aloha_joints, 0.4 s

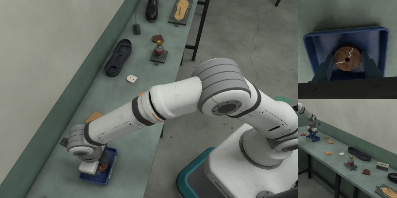R joints -59 42 83 0 55 19, 379 534 20, 0 0 -100, 64 -77 0, 52. Torso joints 444. Camera 105 509 736, 46 -33 -82, -60 -80 -1
[-1.032, 0.738, 1.443, 0.003, 0.962, 0.334, 0.47, 0.444]

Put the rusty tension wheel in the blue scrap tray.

[-1.032, 0.734, 1.441, 0.003, 0.968, 0.334, 0.57, 0.444]
